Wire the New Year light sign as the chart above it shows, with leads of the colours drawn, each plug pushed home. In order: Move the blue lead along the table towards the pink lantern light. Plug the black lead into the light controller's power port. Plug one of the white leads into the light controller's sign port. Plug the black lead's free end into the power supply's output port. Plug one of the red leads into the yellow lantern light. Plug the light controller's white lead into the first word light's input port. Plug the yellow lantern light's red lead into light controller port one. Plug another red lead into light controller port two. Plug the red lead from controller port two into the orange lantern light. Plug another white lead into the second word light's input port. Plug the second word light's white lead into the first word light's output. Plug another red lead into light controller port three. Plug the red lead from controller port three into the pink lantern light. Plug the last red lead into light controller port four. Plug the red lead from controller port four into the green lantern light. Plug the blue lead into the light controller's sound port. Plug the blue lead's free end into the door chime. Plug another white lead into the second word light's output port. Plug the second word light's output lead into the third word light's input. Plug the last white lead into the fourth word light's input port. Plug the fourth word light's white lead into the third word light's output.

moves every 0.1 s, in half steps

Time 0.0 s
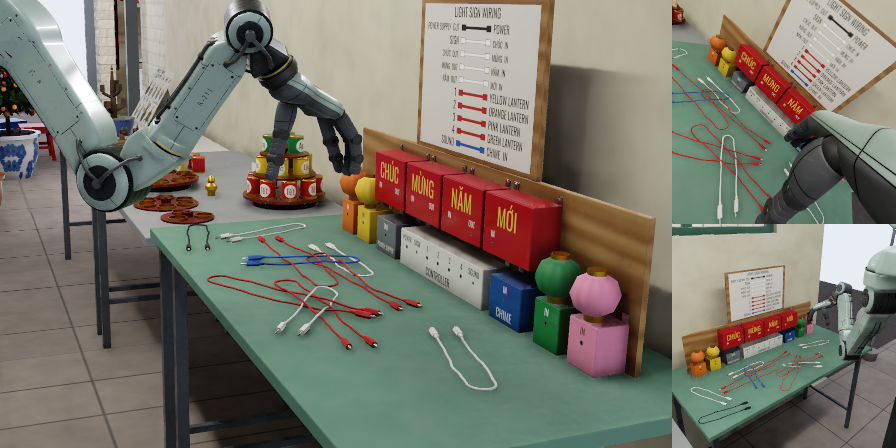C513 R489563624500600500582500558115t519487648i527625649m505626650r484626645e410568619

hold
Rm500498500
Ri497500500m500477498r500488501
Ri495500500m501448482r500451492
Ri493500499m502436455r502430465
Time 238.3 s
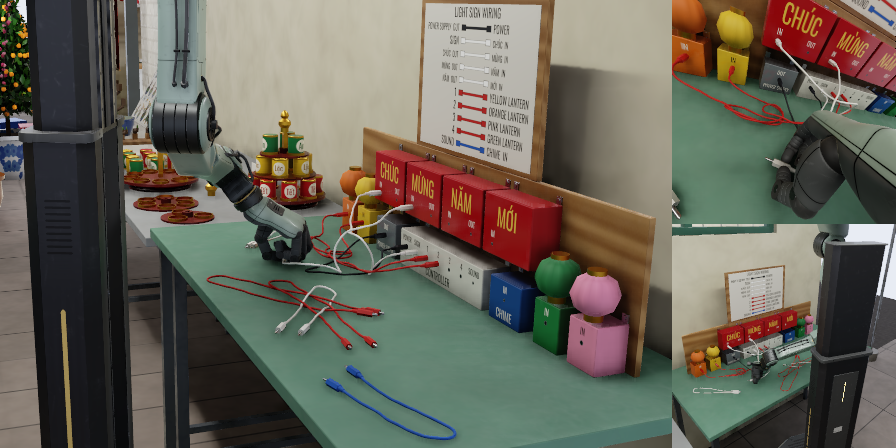C513 R474634729502597524599500488000t522541629i524567631m508552590r487548580e435547635

Rt501510495i502490494m500500497r500500497
Rt502517491i503484489m500500496r500500496
Rt503519489i504482488
Rt502517492i502485491m500500496r500500497
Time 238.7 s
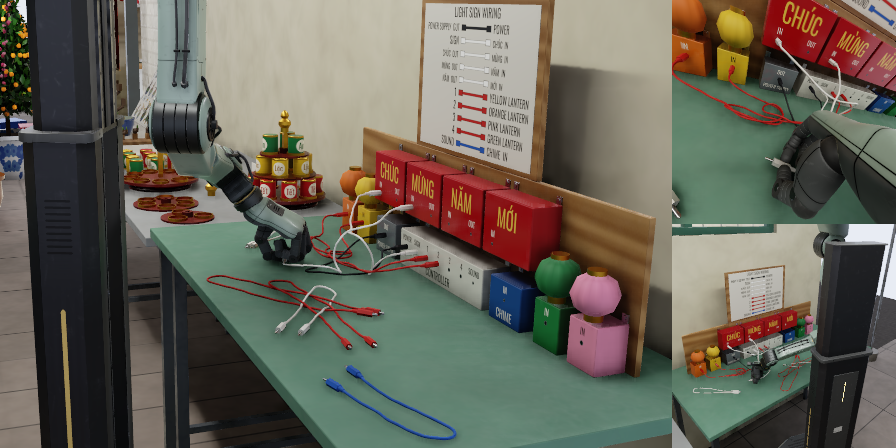C513 R474635729502597524599500489000t522543627i526565629m508552586r487548576e435547635

Rt502512494i501489494m500500496r500500497
Rt501509496i500492496m500500496r500500497
Rm500500496r500501497
Rm500500496r500501497
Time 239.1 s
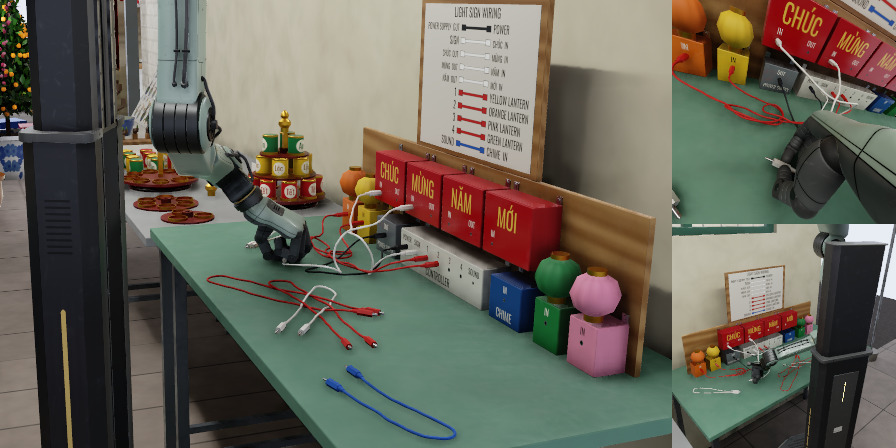C513 R474634729502597524599500489000t522543628i525566630m508552580r487549572e435547635

R500498500
R502478498500506500500t502511495i502489495m500501497r500501497
R505456495500514502500t502509496i502492496
R511442494501522504500t502510496i502491495m500501498r500501498
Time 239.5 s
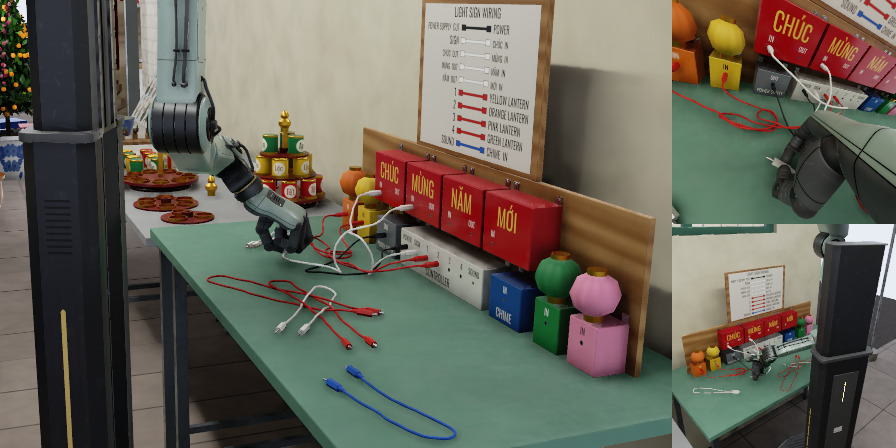C513 R475628728503597524598501481000t523543628i525565631m508553577r487550569e435547634

R515438492501528504500t502512494i502489493m500501499r499502499
R521436491501534506500t502514493i502487492
R525438490501536506500t502516491i503485490r500501499
R529442490501536506500t503518490i504483489
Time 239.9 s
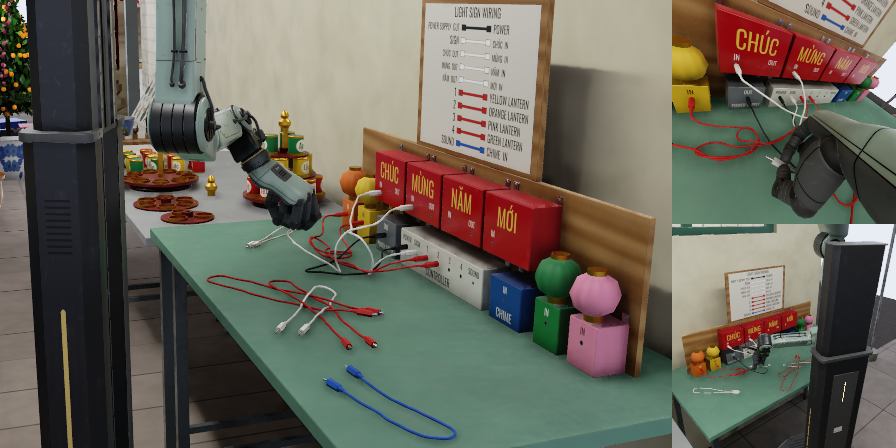C513 R480614726505597525590506458000t523544628i526565631m508554576r486552567e435548636

R533448491501538506500t502520488i503481487
R537454493501538506500
R544458496501538504500
R550464499503538504500
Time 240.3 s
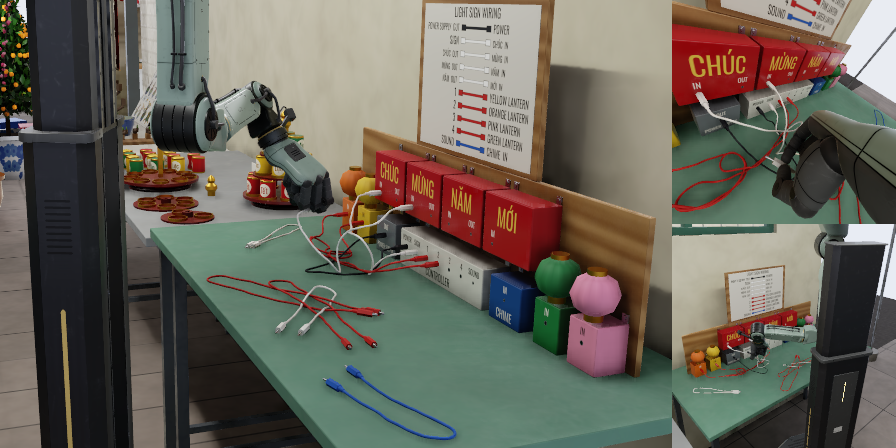C513 R489604724508597525574511434000t522544628i525566631m508554576r486552567e435548643

R555470502503538504500
R559478505503538504500
R564484509503536504500
R568490512503534504500
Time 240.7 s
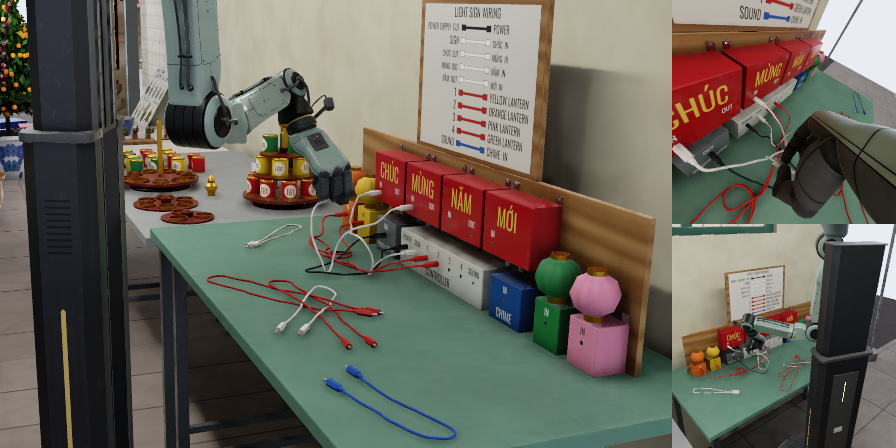C513 R502600726511596525553515416000t522544628i525566631m508554576r486552567e439548655

R569496514502530502500
R567502516502524502500
R563506517502518500500
R557508516502510500500
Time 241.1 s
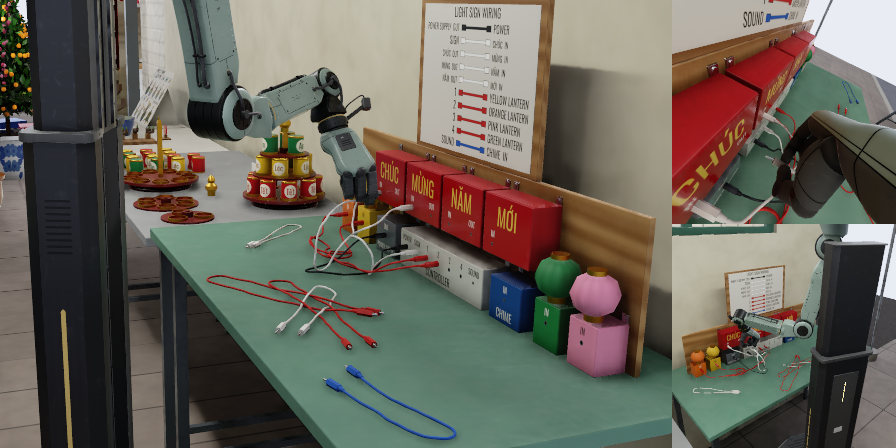C513 R517601729514596524538518409000t522544628i525566631m508554576r486552567e448546667

R544508514
R524504509500500498500
R507502503
Rt503518490i504483489
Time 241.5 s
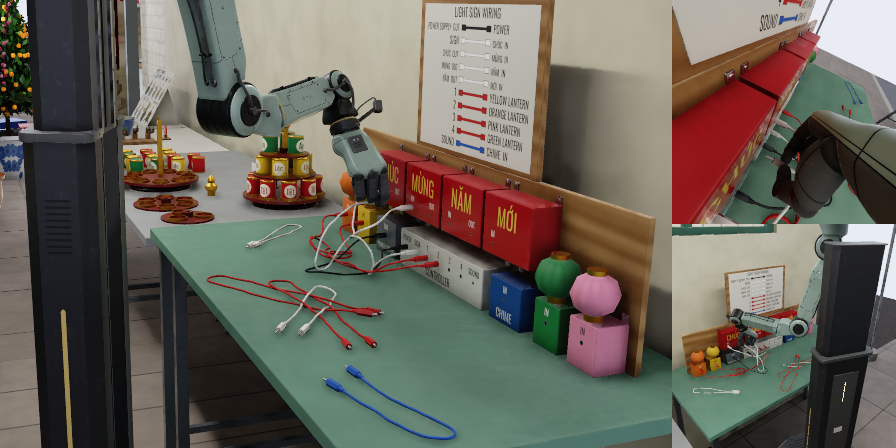C513 R522602731514596524537517409000t522544628i525566631m508554576r486552567e451545671

Rt503514492i503486491m500500499r500500499
Rt502510495i502490494m500501498r500501499
Rt502508495i502492495r500500499
Rm501500500
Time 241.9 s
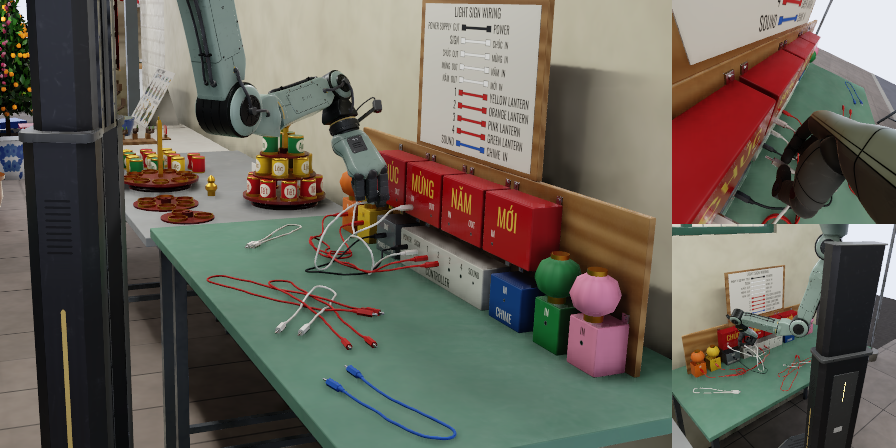C513 R522602731515596524537517409000t523543628i525565631m508555574r486552566e451545671

Rm500499501r500499501
R502498500
R513500504500498502500
R526502510500496502500
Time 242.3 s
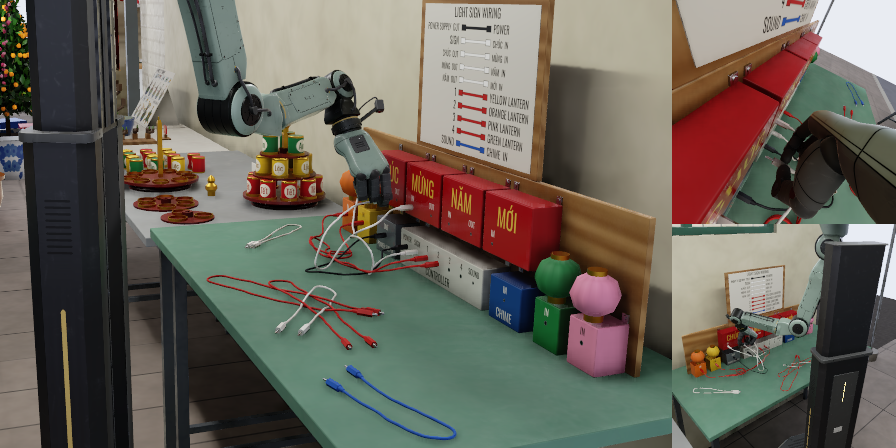C513 R523602731514596525538518409000t523543628i526565630m508554575r486552567e452545672

R524502509
R513502504500498500500
R507500503t501509496
R507498503t501510495i501491495
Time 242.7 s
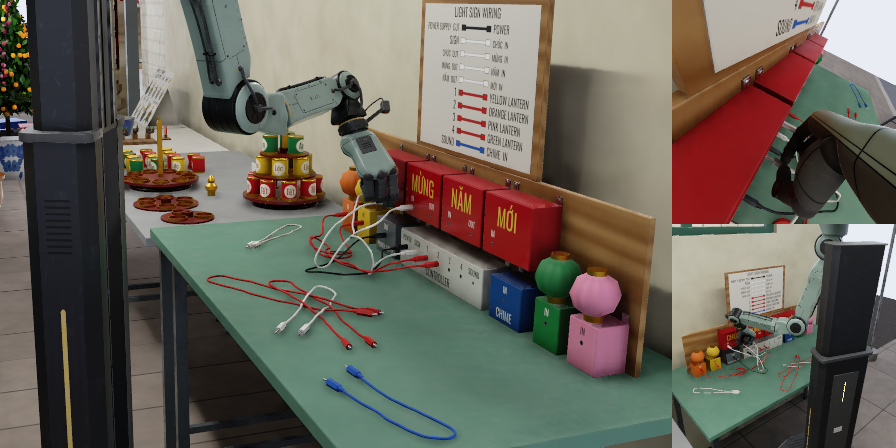C513 R526602732513596525539518410000t523543628i526565630m508554575r486552567e454544674

Rt502512494i502489494
Rt502514493i502487492
Rt503516491i502485490
R505498503500500500500t503518490i500483489
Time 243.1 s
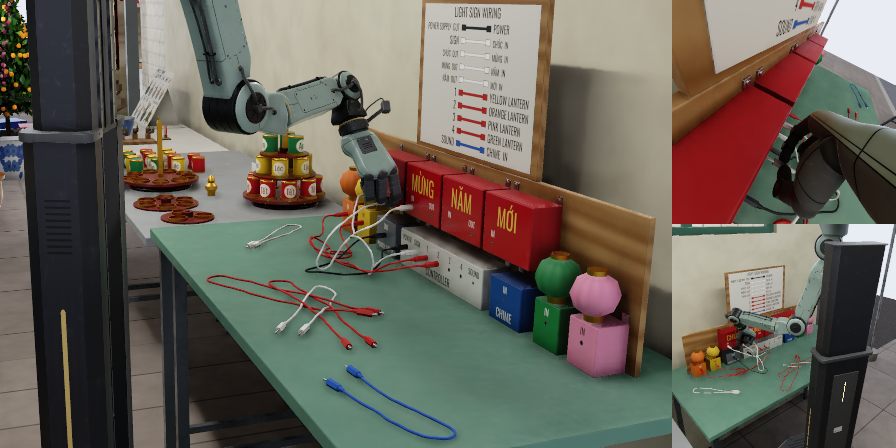C513 R526602733513596525540518410000t521543628i527565630m508554575r486552567e454544674

Rt504520488i501482487
Rt505520488
hold
R496500499t506520488i504482487
